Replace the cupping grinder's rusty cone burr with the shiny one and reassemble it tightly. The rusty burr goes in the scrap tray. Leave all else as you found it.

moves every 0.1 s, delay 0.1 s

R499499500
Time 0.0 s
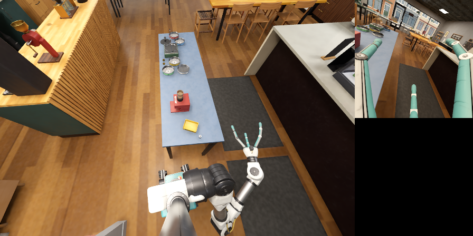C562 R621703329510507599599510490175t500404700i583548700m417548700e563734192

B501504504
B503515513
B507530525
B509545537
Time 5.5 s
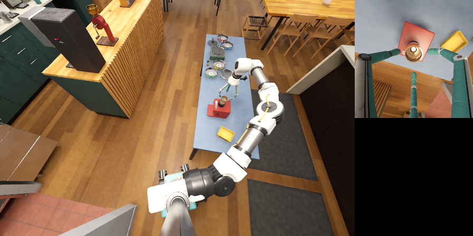C563 R600704404500600500466500406080t500454700i540523700m460523700e605624314

hold
R498498497
hold
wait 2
R501507500501505500500
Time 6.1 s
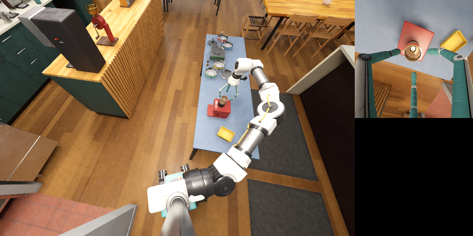C563 R600704403500600500466500406080t500454700i540523700m460523700e606624313

R502516501501510500500
R503531501500516500500
R501540500500521500500
R500547499500524500500
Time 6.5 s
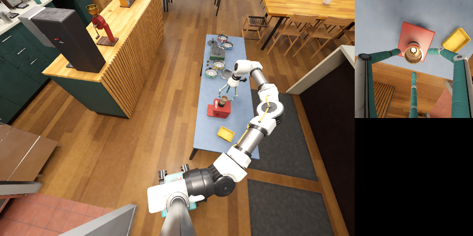C563 R601708404500600500458500409080t500454700i540523700m460523700e606625314

R499549498501525500500e502523508
R499545498501523500500e502523507
R499540498500520500500e500523507
R499530498500515500500e498517507
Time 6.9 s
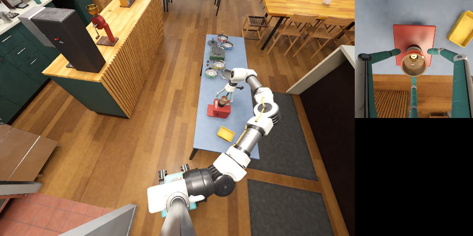C563 R601724404500600500435500424080t500454700i540523700m460523700e606631316

R499521498500511500500e496510506
R499511498e497506504
hold
hold
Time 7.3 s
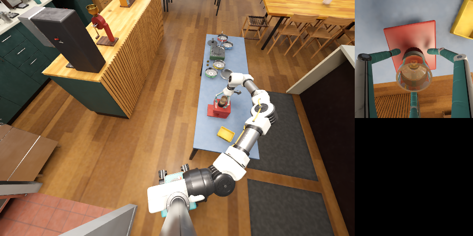C563 R601733404500600500425500434080t500454700i540523700m460523700e606634317

hold
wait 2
Rt500506500i495497500m505497500
Rt500511500i490494500m510494500
Rt500512500i490494500m511494500
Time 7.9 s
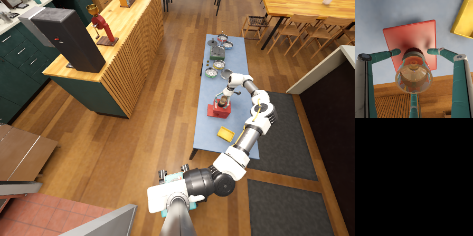C563 R601734404500600500424500435078t500455700i539523700m461523700e606634317

R498498498500498500500t500504499i495497499m505497499
R498498498500497500500t500516496i481489495m519489495
R499498498500494500500t500527492i468481489m533481489
R499497498500487500500t500535489i459476483m542476483
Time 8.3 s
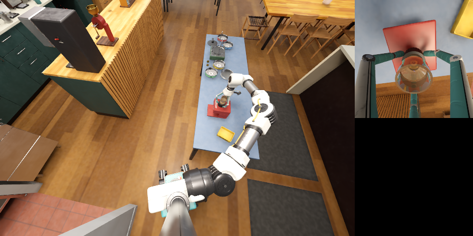C563 R601734404500600500425500434056t500466699i529517699m470517699e606634317

R499497498500476500500t500533490i461477484m540477484
R498497498501460500500t500531491i463478485m539478485e498502503
R498497498501445500500t500529492i464479487m537479486
R498497498501435500500t500528492i465480487m536479487
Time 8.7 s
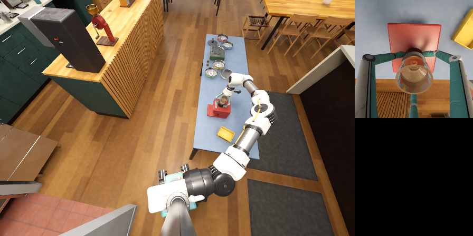C563 R601734404500600500442499418053t500468698i528516699m471517699e606634317

R498497498500430500500i466481487m535479487e498505503
R498497498500429500500t500527493i466481488
R498497498500428500500
R498497498500429500500e498503502
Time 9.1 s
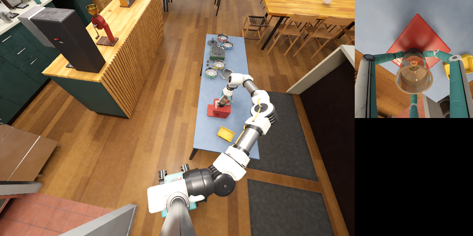C563 R601734404500600500514500401053t500467698i528516699m471517699e605634317

R499497497500429500500m534480488
R499497497500429500500
R499497497500428501500e499504502
R499497497500428501500
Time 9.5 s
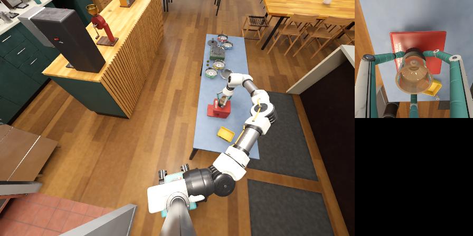C563 R601734404501600500581499441053t500467698i528516699m471517699e605634317

R499497497500428501500t500526493i467481488m533480488
R499497498500429500500e498504503
R499497498500429500500
R499497498500429500500
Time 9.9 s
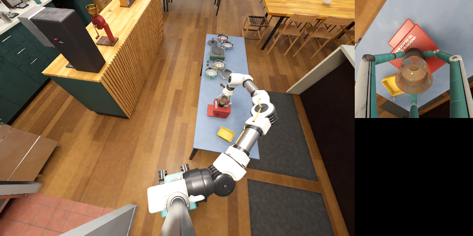C563 R601734404500600500598500518053t500467698i528516699m471517699e606634317

R499497498500431500500
R500497498500442501500
R500497498500457500500
R500497498500475500500m535480487
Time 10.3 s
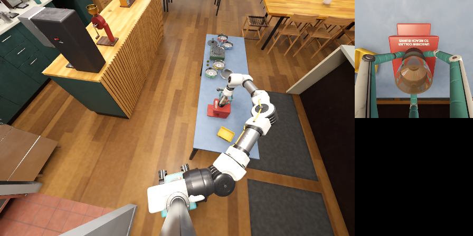C563 R601734404500600500558499581053t500467698i528517699m471517699e606635317

hold
hold
hold
hold
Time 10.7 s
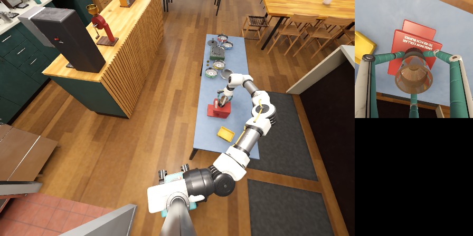C563 R601734404500600501539499592053t500467698i528516699m471517699e607635316

R499497498499501500500t500520495i474486492m526484492
R499497498499503500500t500507499i491495498m509495498
R499497498500505500500t500499500i501500500m499500500
R499497498500508500500t500499500i501501500m499500500
R499497498500517500500t500499500i501501500m498500500
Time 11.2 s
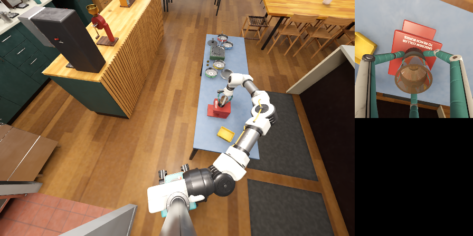C563 R601734404500600500541500591056t500466699i530516699m471518699e607635317

R499498498500528500500t500498500i501501500m498501500
R499499498500545500500t500494500i505504500m495503500
R499499498500559500500t500493500i505504500m495503500
R499498498500568499500t500496500
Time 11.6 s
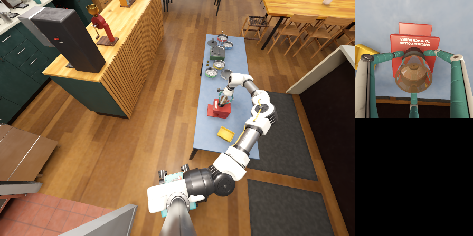C563 R601733404500600500565500576062t500462699i533518699m467519699e606635317

R499498498500572499500t500498501
R499498498500573499500
R499498498501573500500
R499498498501574500500
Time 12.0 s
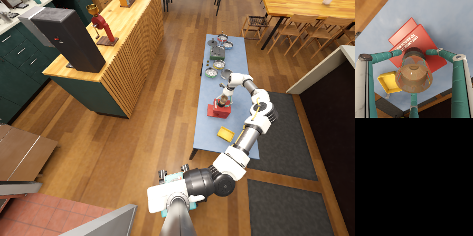C563 R601733404500600500600500509071t500457699i536521699m464521699e604632318

R499498498501574500500
R499498498500574499500
R499499498500573499500e493500506
R499498499500573500500
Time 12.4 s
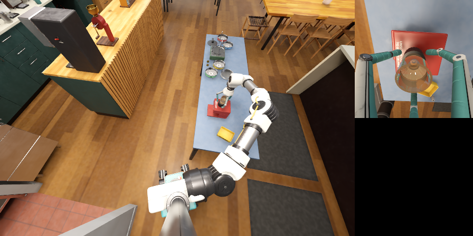C563 R601733404500600500573500432071t500457700i536521699m464521699e602629318

R499498499501574500500
R499498498500574500500
R498498498500574499500
R499498498500574499500
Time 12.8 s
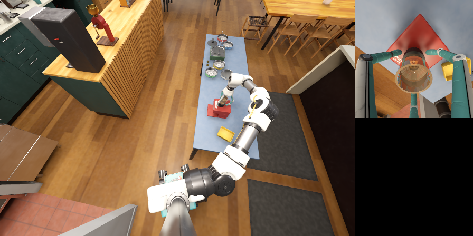C563 R601733404500600500499500400071t500457700i536521699m464521699e600627319

R499498498500574499500
R499498498500574500500
R499498498501573500500
R499498499501573500500
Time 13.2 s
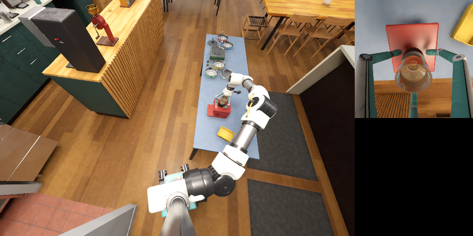C563 R601733404500600500425500434071t500457700i536521699m464521699e596624320

R499498498500573499500e494502504
R499498498500574499500e498506504
R499499498500574500500
R500499498500574500500e501507502
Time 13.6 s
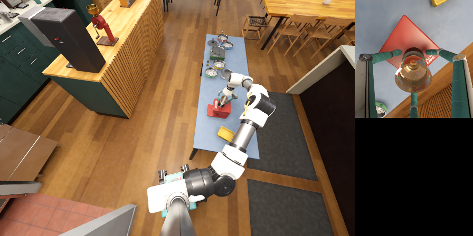C563 R601733404500600500401500510071t500457700i536521699m464521699e594621321

R499498498500571500500
R499498498500559500500
R499498499500543500500
R499498499500525500500
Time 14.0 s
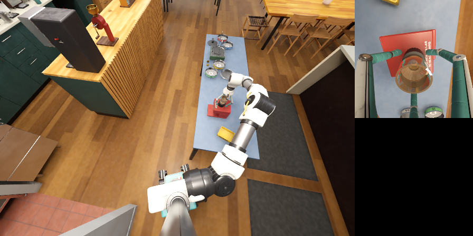C563 R601733404500600500438500578071t500457700i536521699m464521699e593621321

hold
hold
hold
hold
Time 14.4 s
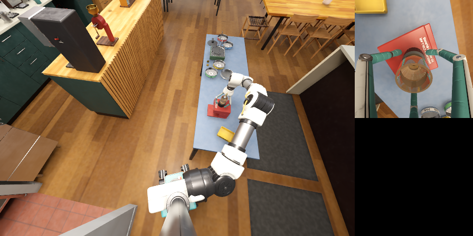C563 R601733404500600500456500590071t500457700i536521699m464521699e591620322

R499499498t500503500i498499500m502499500
Rt500508500i493496500m507496500
R499499498500499499500t500503500i497498500m503498500
R499498498500498499500t500512497i485491497m516491497
R499498498500496500500t500504500i498498500m502498500
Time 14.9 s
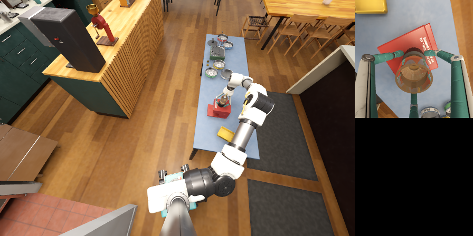C563 R601733404500600500456500590060t500463699i532518699m469518699e591620322

R499498498501494500500t500499501i501501501m499500501
R499498498501486500500t500510498i486492497m514492497
R499498498500477500500t500522494i471483491m530484491
R499498498500460500500t500530491i462477486m540478485e513514499
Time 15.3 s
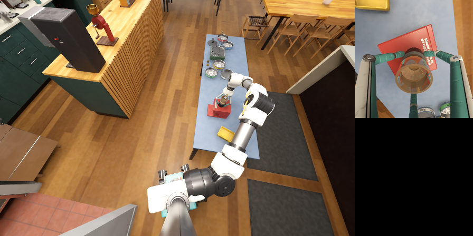C563 R601733404500600500447500585055t500467699i529518699m470517699e592620322

R499498498500445500500t500528492i464478487m538479486
R499498498500435500500t500526493i466480488m536480487
R499498498500431500500t500525493i468481489m534481488
R499498499500430500500t500524493i469481489m533482488
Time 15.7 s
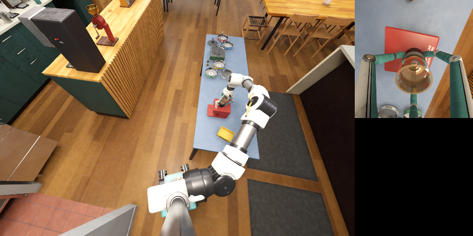C563 R601734404500600500409500540053t500468698i528517699m470516699e596623320

R499498499500429500500t500523494i470482490m533483489
R499498498500429500500m532483489
R498498498500429500500
R498498498499429500500
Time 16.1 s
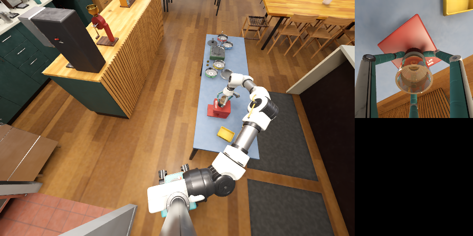C563 R601733404500600500407500463053t500468698i528517699m470516699e599626319

R498498498500429500500
R498498498500428500500
R498498498500428500500
R499498497500429500500
